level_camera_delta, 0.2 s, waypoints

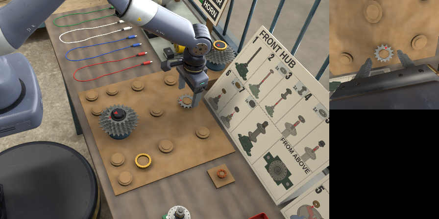R 130 785 714, 0 100 1, -46 -1 89, 75. Base. Camera 828, 5 77 63, 100 -7 0

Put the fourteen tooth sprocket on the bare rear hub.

R500503500 B500500500
